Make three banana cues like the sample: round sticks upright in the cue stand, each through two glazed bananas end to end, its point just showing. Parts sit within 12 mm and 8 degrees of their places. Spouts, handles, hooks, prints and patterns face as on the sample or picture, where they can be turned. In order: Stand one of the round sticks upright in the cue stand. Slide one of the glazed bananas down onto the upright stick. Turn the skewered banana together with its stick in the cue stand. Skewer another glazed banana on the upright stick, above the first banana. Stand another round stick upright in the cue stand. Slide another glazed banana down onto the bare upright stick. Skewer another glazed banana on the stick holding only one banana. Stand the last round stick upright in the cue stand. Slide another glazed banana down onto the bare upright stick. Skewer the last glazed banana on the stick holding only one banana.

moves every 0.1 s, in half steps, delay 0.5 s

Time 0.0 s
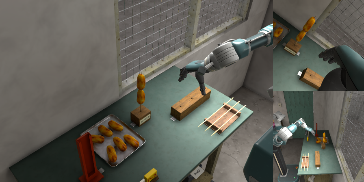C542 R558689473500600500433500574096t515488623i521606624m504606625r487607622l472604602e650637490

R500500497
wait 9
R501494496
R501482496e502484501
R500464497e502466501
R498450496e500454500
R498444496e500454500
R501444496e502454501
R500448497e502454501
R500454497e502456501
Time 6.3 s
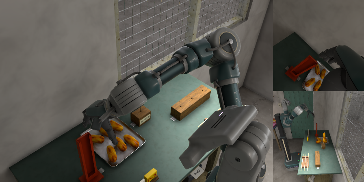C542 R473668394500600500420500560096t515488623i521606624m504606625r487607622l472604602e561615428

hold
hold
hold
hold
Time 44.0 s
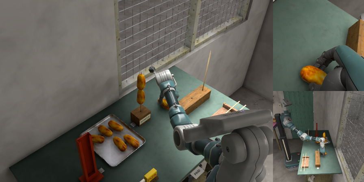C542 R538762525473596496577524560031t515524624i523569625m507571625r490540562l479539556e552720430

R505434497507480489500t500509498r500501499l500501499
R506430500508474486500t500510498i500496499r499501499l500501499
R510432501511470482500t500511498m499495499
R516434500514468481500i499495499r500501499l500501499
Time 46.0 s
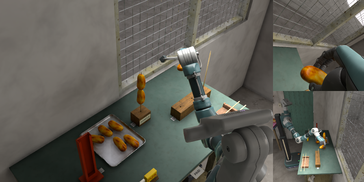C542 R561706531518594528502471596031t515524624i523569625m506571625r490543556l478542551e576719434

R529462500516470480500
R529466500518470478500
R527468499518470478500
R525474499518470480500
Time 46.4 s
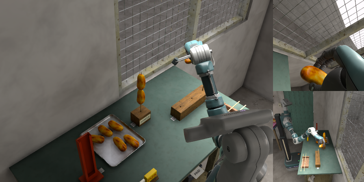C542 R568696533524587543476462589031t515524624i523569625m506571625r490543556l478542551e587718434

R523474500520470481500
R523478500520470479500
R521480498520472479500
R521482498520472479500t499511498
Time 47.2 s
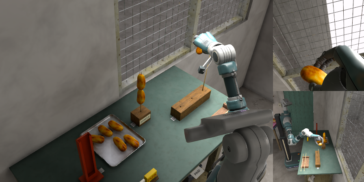C542 R579684535522564573431458558031t515524624i523569625m506571625r490543556l478542551e605716430

R519490499522472479500
R519492499522472479500
R519496499522472479500
R517496498522472479500
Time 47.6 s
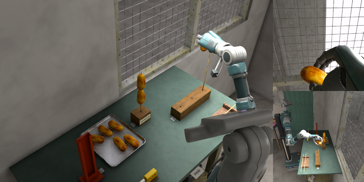C542 R583680536515550585415462537031t514524624i523569625m506571625r490543556l478542551e611715427

R516498500522472479500
R516500500522472479500
R518502501522472479500
R517504498520476481500
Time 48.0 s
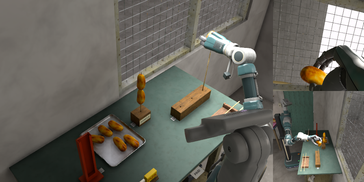C542 R586678537504534594405472514031t514523624i524569625m506571625r490543556l478542551e616714425

R515504498517478484500
R509502498513484489500
R506500500508490492500
hold
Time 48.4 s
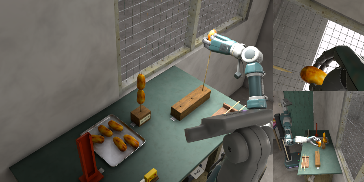C542 R589678538489520597401485491031t514523625i524569625m506571625r490543556l478542551e617712425

hold
hold
R500502494
R498504491t501508498i500497499
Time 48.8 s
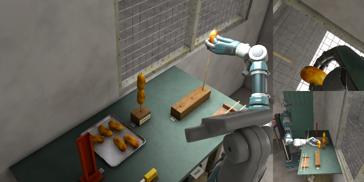C542 R591678539477511597403497477031t514523625i524569625m506571625r490543556l478542551e616709428

R499510489498502499500
R499514487
R499522489498502499500
R500526492
R500532494
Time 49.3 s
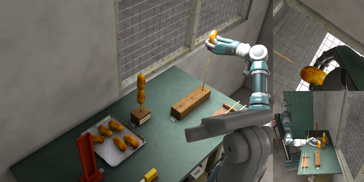C542 R591679538476511596403498476031t514523624i524569625m506571625r490543556l478542551e616709428

R499544496
R497554495t501509499
R497564495t502510498i499496499m500495498
R497568495501500498500t502511498m500494498
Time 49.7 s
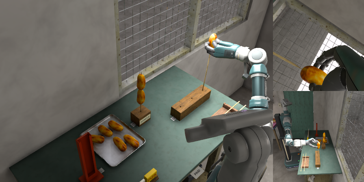C542 R591683537477512597403498477031t515523624i524569625m506571625r490543556l478542551e616712426

R497570495
R497570495
R499570496t503511498
R499572496501500498500
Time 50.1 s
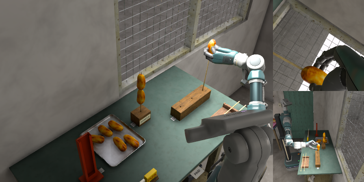C542 R591691536477512597403498477031t514523624i524569625m506571625r490543556l478542551e615716424

R497572495
R497572495
R497570495500500500500
R497566495
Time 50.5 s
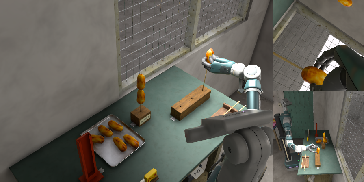C542 R591704536477511597403499477031t513524624i523569625m506570625r490543556l478542551e612722421

R497560495
R497548495
R497534495t503508499i500497500m500496499
R499518496t501503500i500499500m500499500
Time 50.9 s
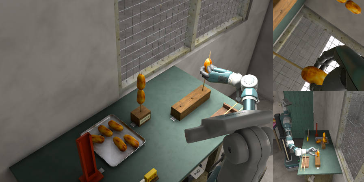C542 R591718536478511597403500477031t513524624i523569625m506570625r490543556l478542551e609727418

R499508496t500499500i500501500m500501500
Ri500502500m500501500
Rt500499500i500502500m500502500
Rt500498500i500503500m500503500
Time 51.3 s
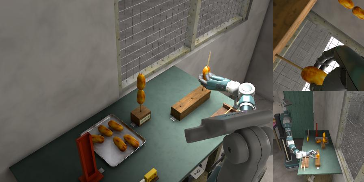C542 R590729535478510597403500477031t514524624i523568625m506570625r490543556l478542551e606730416

Rt501494500i500506500m500506500r500499501l500499501
Ri500506500r500499504l500500503
Rm500503500l500499503
Rt501499500r500499507l501498506
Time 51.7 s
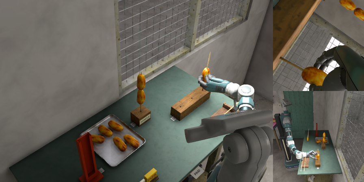C542 R590731535478511597403500477034t513522624i523570625m506572625r490543556l478542551e606731416

hold
Rt501500500i500501500r500499505l500500503
R499496498r500500502l500500502
hold
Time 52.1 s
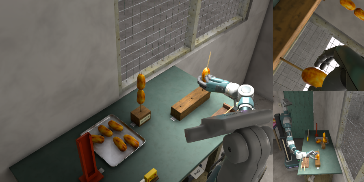C542 R590731535478511597403500477045t514517624i523576625m506578625r490541559l478541553e606731416

Rr500500501
hold
Rm501500500
R501498496501502498500t500496500i500503500m501503500
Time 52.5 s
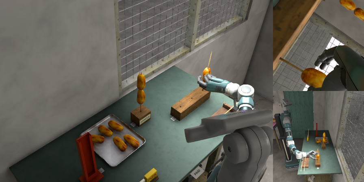C542 R590731535478511597403500477046t515516624i523577625m506578625r490540565l478540558e606731416

R501496496501506498500
R499496498498512499500m500503500
R496494499494520500500
R494494498492528500500
R494492498492534500500
R494492498492536500500
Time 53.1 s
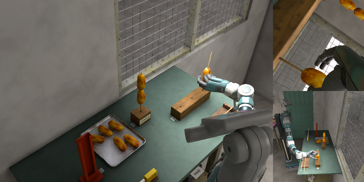C542 R590730535478511597402500478048t515515624i523578625m506578625r490540566l478539559e606731416

R496492501490538499500
R495492503492538500500
R493494502491538502500
R492494500491540504500
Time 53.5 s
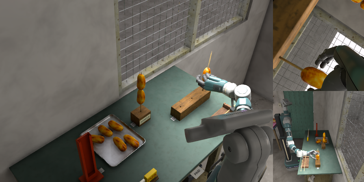C542 R590730536491515598400500491053t515512624i523581625m507581625r490540566l478539559e605734412

R492492500493540504500
R494494500493540504500
R496496501493540502500
R496496501493540502500e386500520
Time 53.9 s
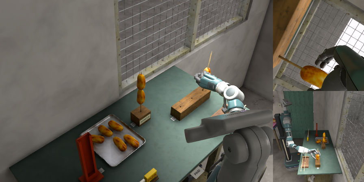C542 R590729536517521596401501517053t515512624i523581625m507581625r490540566l478539559e603738408

R496496501493540504500
R496496501493540504500
R496498501495540505500
R498498501495540503500
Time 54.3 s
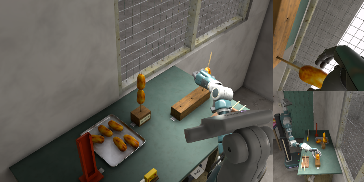C542 R590728537541527587410500543053t515512624i523581625m507581625r490540566l478539559e590741409

R498496501495540503500
R497496503497540503500
R497498503497540503500
R498498501497540503500
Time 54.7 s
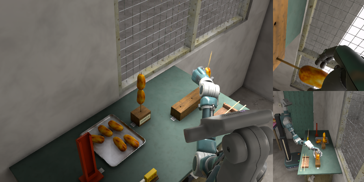C542 R589728537562533571425500566053t515512624i523581625m507581625r490540566l478539559e567740413

R498498501497540503500
R497498503499540504500
R499498504499540502500
R501496504499540502500
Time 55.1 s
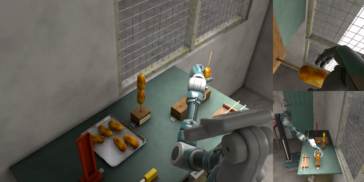C542 R589728537578537550446500584053t515512624i523581625m507581625r490540566l478539559e547731417

R503496503499540502500
R503496503502538501500
R502496501502534501500
R502496499500526500500
